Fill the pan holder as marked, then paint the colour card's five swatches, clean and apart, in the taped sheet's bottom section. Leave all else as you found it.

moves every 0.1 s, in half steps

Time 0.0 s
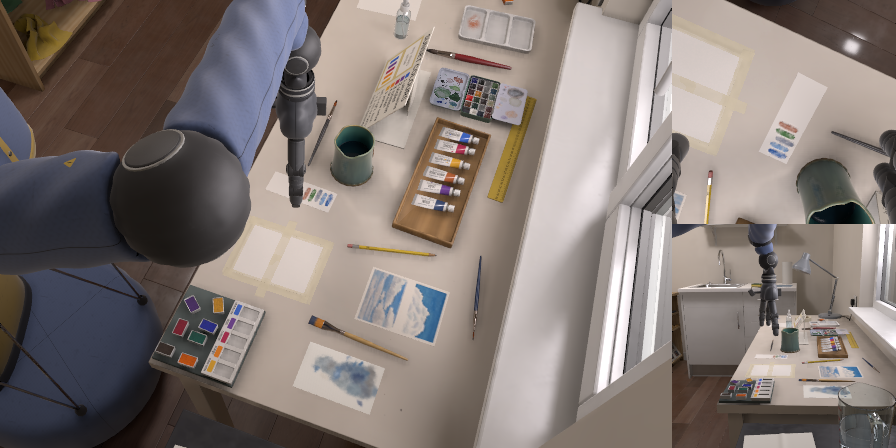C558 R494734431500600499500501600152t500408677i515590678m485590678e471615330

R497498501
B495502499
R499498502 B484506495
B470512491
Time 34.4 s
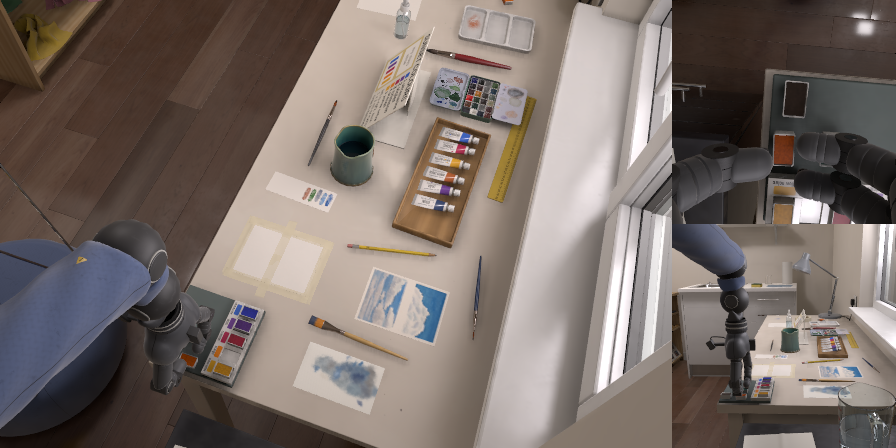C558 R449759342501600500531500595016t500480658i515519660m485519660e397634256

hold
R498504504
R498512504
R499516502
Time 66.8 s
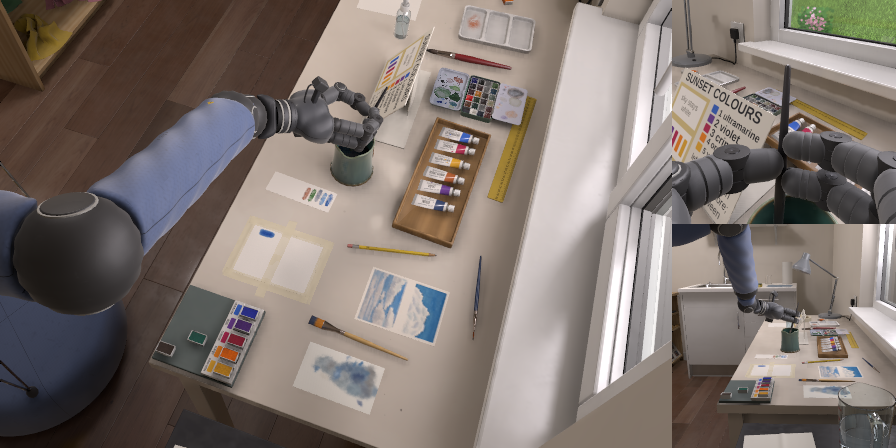C558 R530732454588534534536500407000t500488658i515508661m485509661e443638328

R516496461
R499496460
R482496487
R473498520
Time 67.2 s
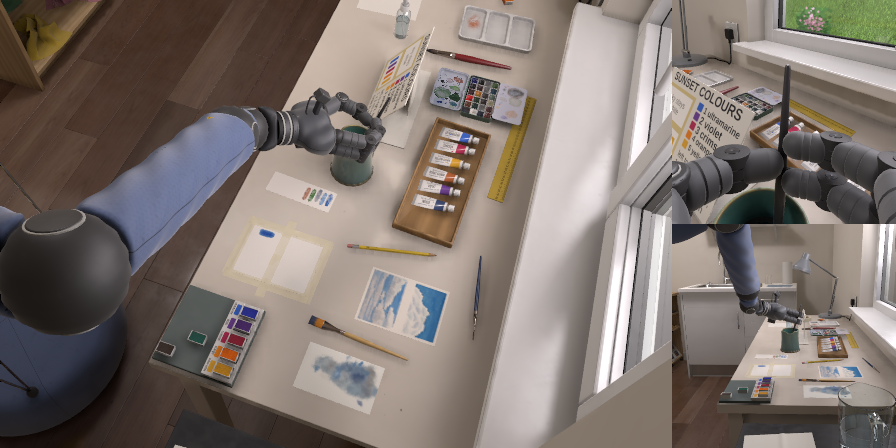C558 R529731449587534535537501407000t500488658i515508661m485509661e441637323

R479498543
R495498544
R515498516
R525498485
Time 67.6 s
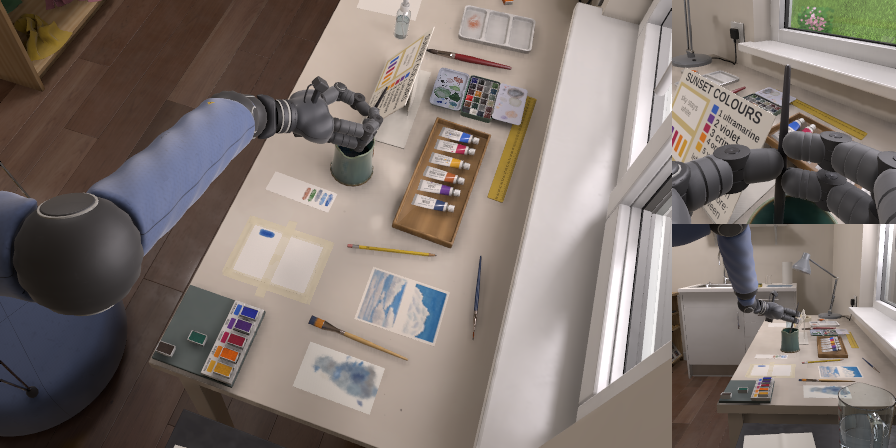C558 R530732454588534534536500407000t500488658i515508661m485509661e443638328

R516496461
R502496459
R482496487
R470498521
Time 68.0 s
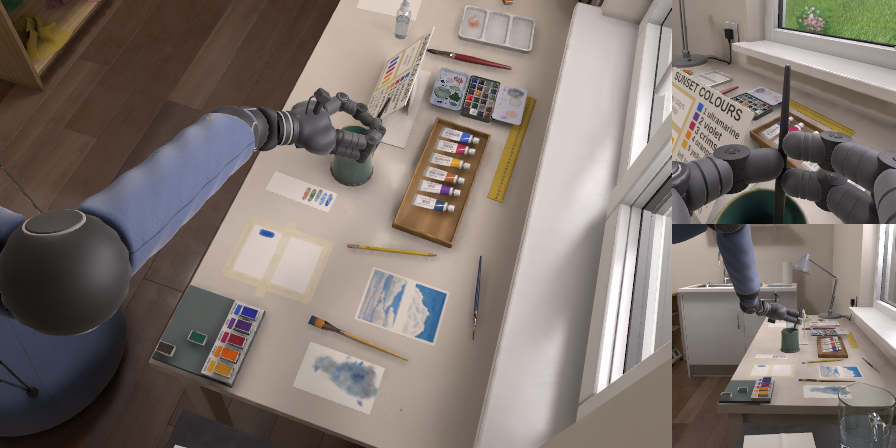C558 R529731449587534535537501407000t500488658i515508661m485509661e441637323

R479498543
R497498543
R515498516
R524492487
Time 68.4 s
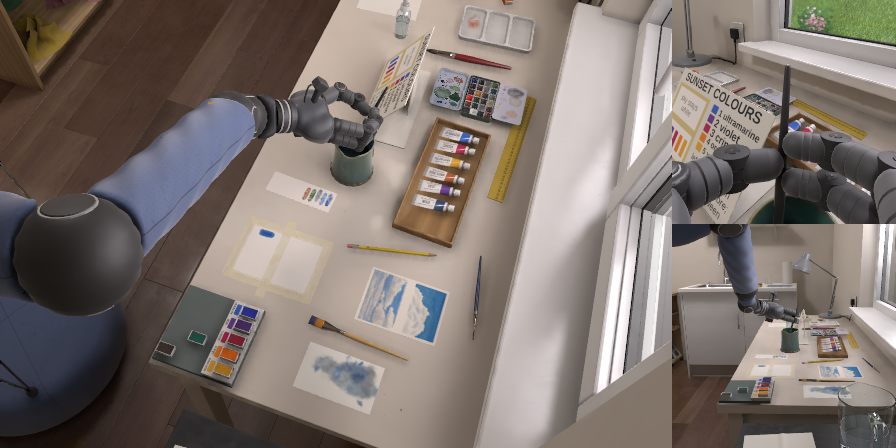C558 R530732454588534534536500407000t500488658i515508661m485509661e443638328

R512462479
R496432489
R493412501
R498412504
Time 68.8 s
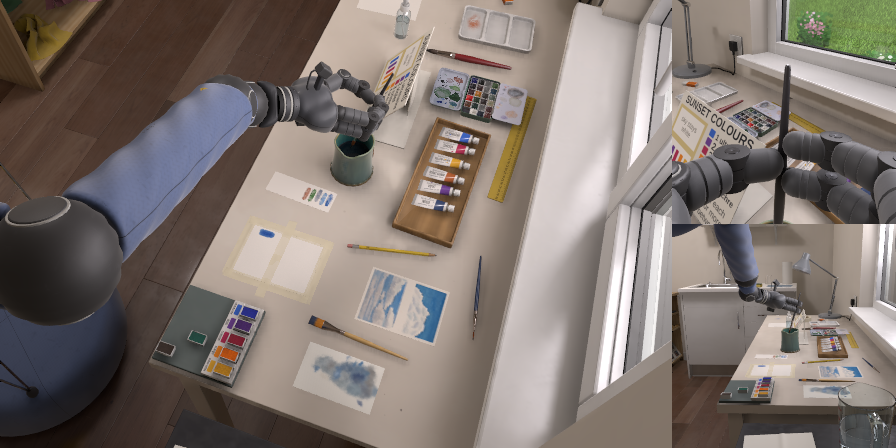C558 R530717452588534535537500407000t500488658i515508661m485509661e440632323

R503430495i500487492m500490497
R502458477498502504500
R501480445497504505500e483484461
R500492416497506505500e476486442
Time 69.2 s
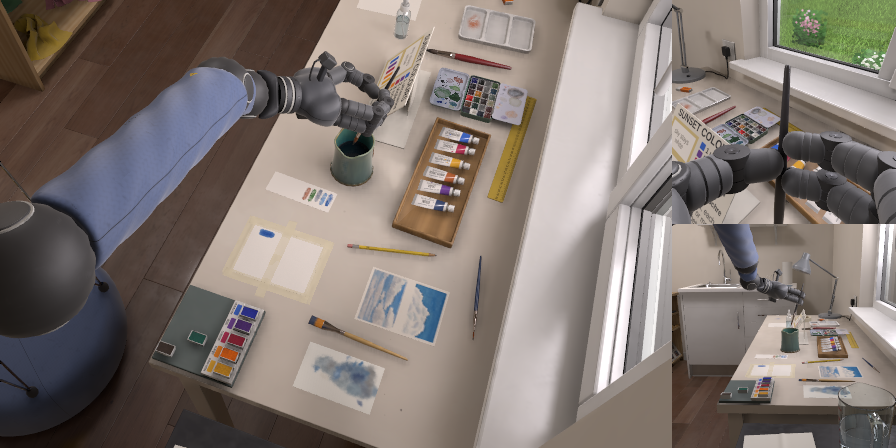C558 R531710443587536532534500406000t500488658i515508661m485509661e436626317

R499500395497508507500e469490426
R498502382496508509500e462494416
R497502379496508509500e457494413
R495502380496510509500e455496417
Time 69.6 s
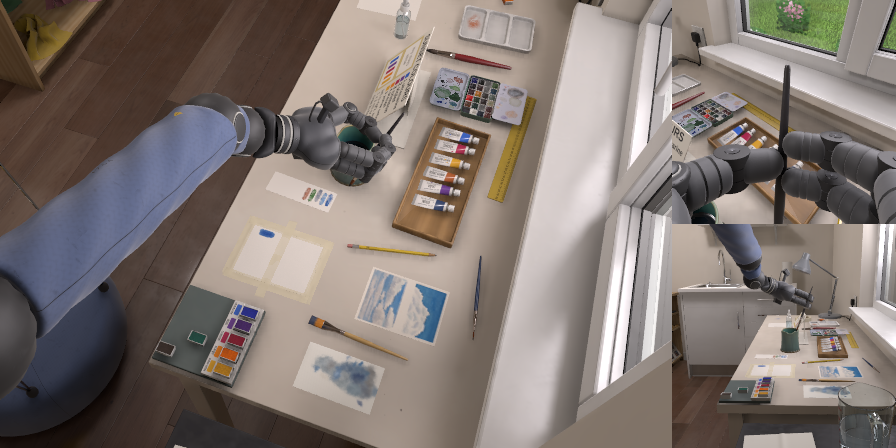C558 R531711418587542526529500404000t500488658i515508661m485509661e428623300

R486500380498510508500e453498418
R479500381498510508500
R470502382497512505500
R466500384497512505500e444502423
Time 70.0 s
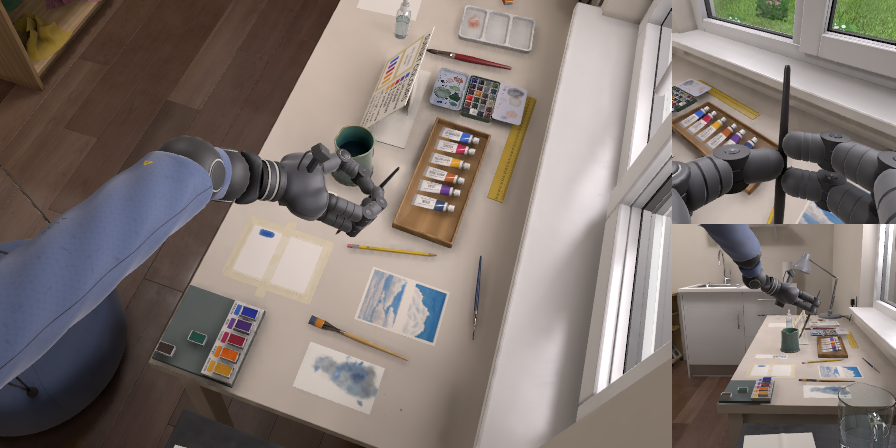C558 R526712392586547519521500402000t500488658i515508661m485509661e417623282

R463502387497510505500e437502422
R457506394497510505500e436508421
R445518410498506504500e438522424
R432532433498500504500e438532424
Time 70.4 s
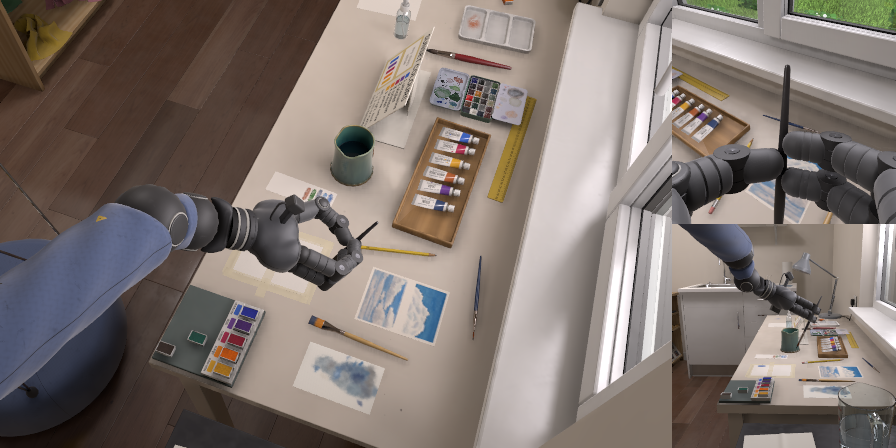C558 R515715370586550514517500401000t500488658i515508661m485509661e403624265

R419546455499494502500e438546424
R416550471500490500500e440554430
R415554480500488500500e438560431
R417550483500488500500
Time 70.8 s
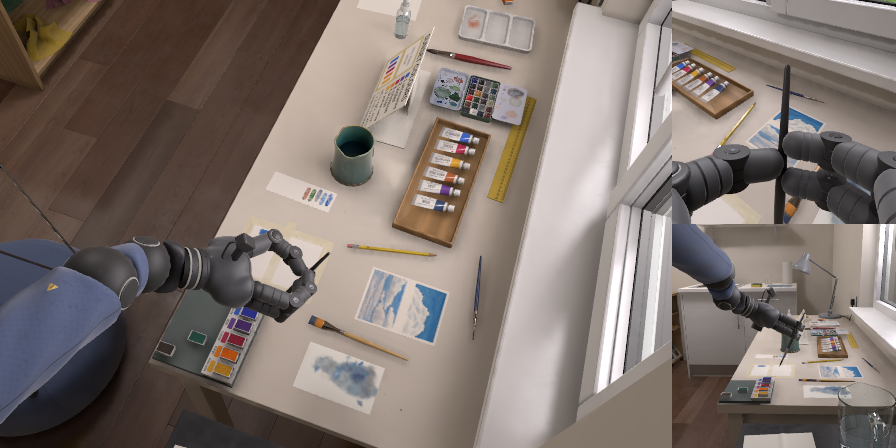C558 R497726364584550521524500403000t500488658i515508661m485509661e390634251

R433538486500490500500e443570442
R456526490500494500500e455570454
R478512496500496500500e473546474
R493502501
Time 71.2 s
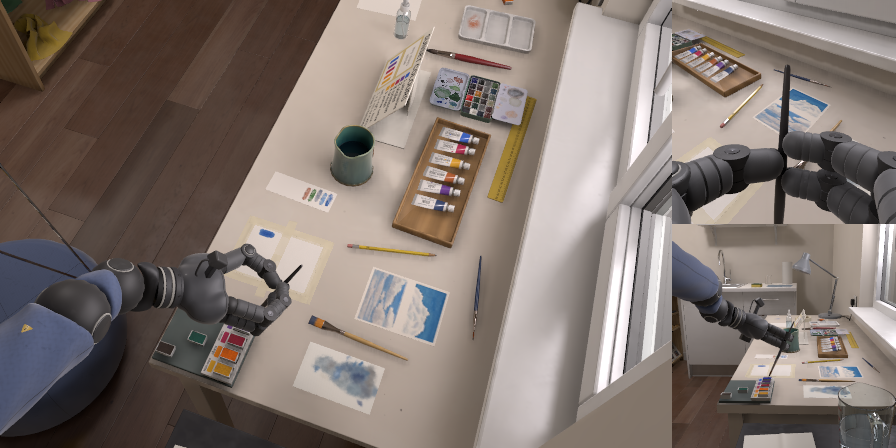C558 R489732362583550524528500404000t500488658i515508661m485509661e381646242

hold
hold
R494502499
R489508499
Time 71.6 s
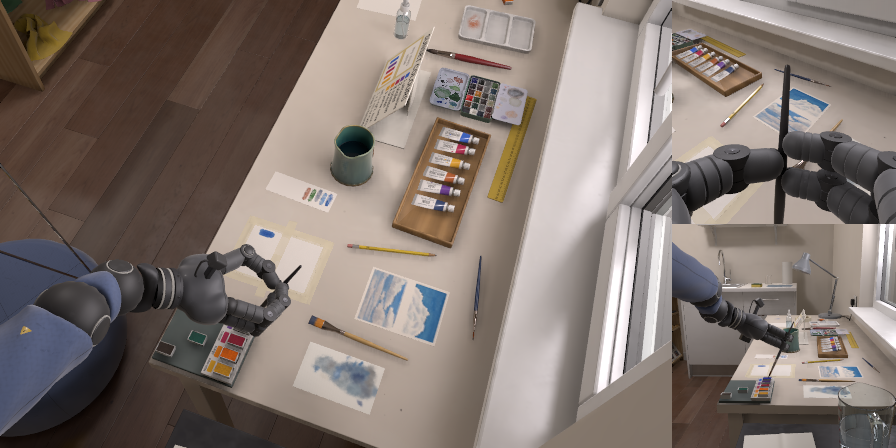C558 R488732362583550524528500404000t500488658i515508661m485509661e381646242

R491510500
R497508501
R502508501
R504506502
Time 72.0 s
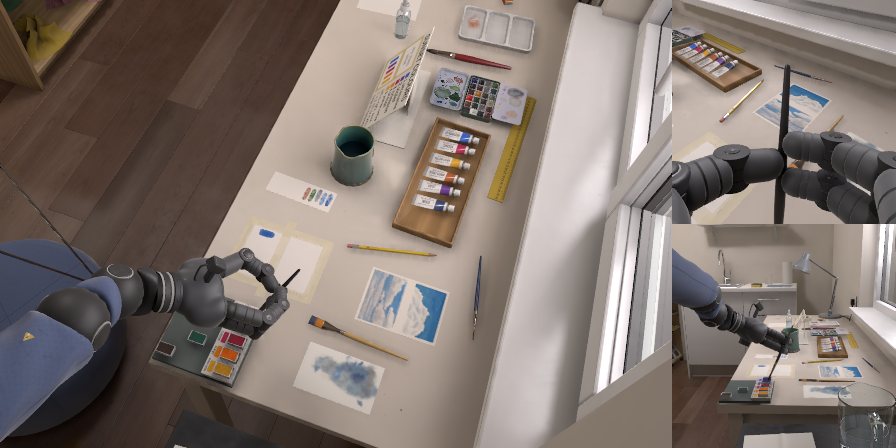C558 R488735361583550524528500404000t500488658i515508661m485509661e381648241

R506502501
R507498499
R498498504
R489498510
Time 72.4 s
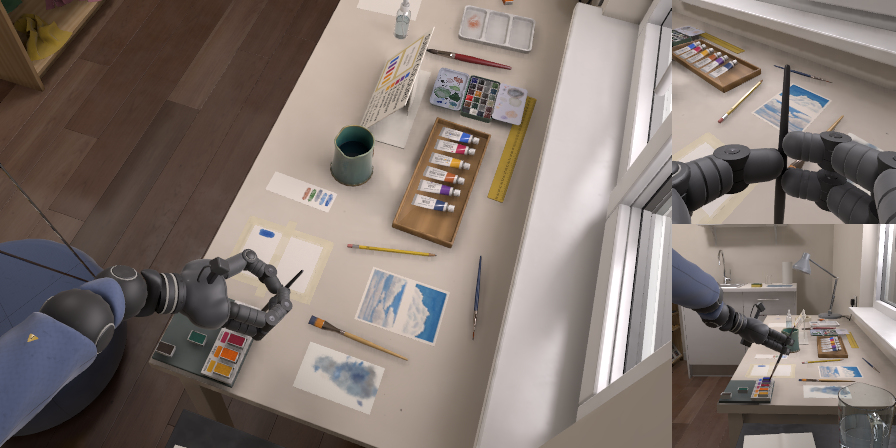C558 R489735362583550524528500404000t500488658i515508661m485509661e381648241

R481498508
R480498504
R492498498
R507498494
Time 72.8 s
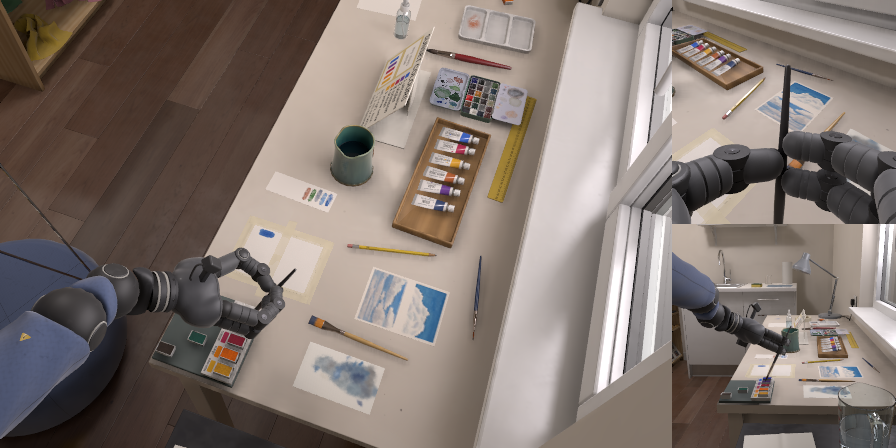C558 R487735362583550524528500404000t500488658i515508661m485509661e380649241

R518498495
R518496500
R504496506
R489496510e500500500
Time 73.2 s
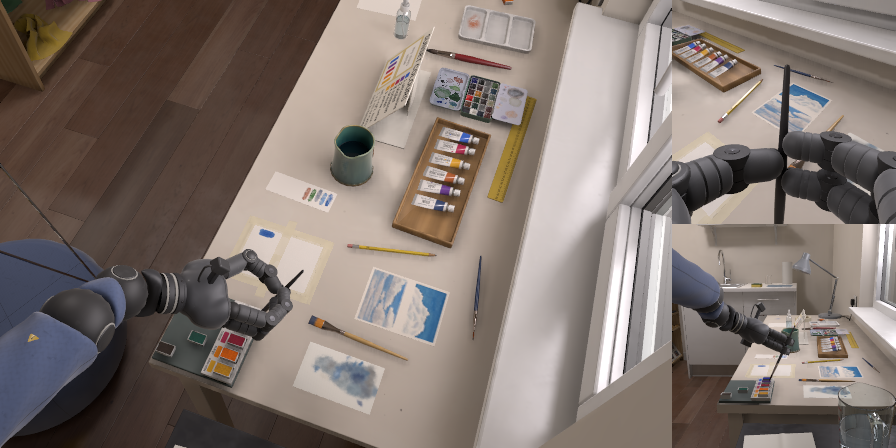C558 R489735362583550524528500404000t500488658i515508661m485509661e381649241

R480496510e498500499
R480498506
R494498499
R508498493
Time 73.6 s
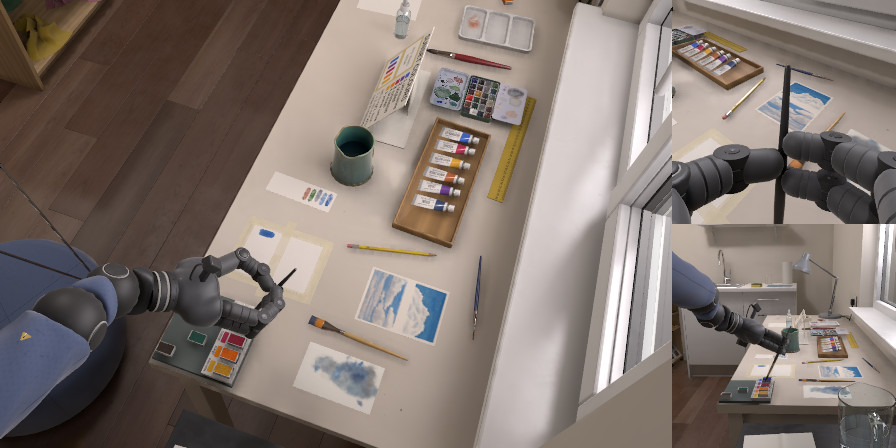C558 R487735362583550524528500404000t500488658i515508661m485509661e380648241

R516496494
R516494499
R512482503
R503470508
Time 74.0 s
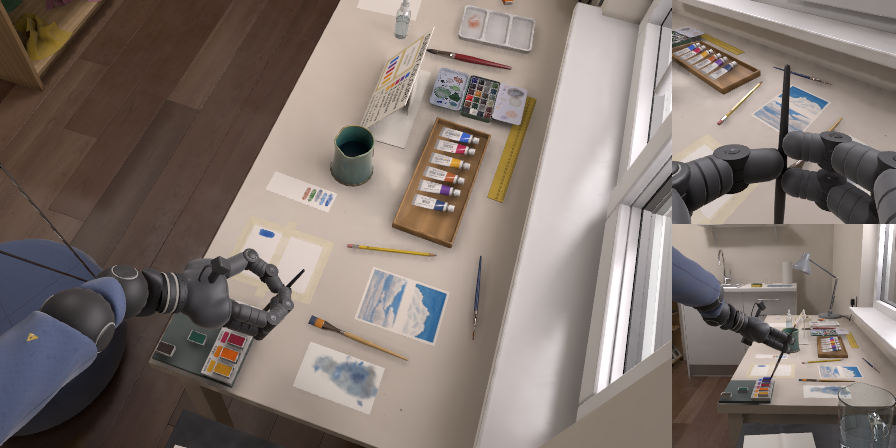C558 R490733361583550524528500404000t500488658i515508661m485509661e381648241

R495472524498496504500
R494486546496492509500e536458532
R494500579492488516500
R493506603490484522500
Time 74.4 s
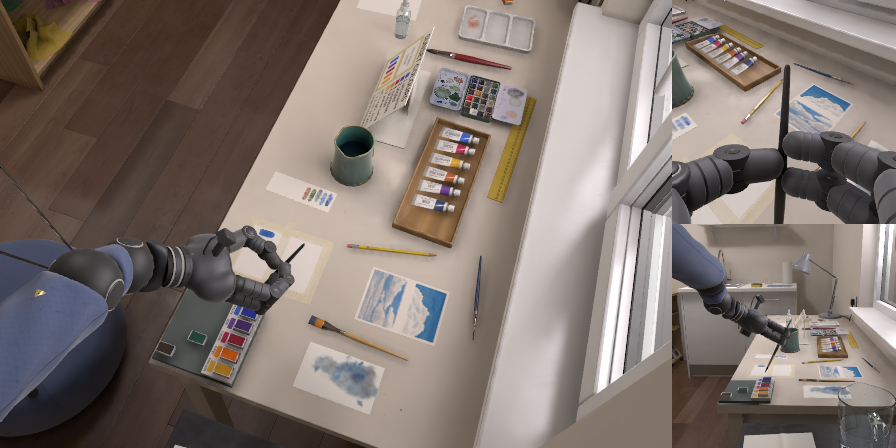C558 R489732373577558528535500406000t500488658i515508661m485509661e389639249

R500514617490486522500e601448596
R507518621493488519500e602456608
R516522620496490514500e595468609
R522522617496492509500e588486608
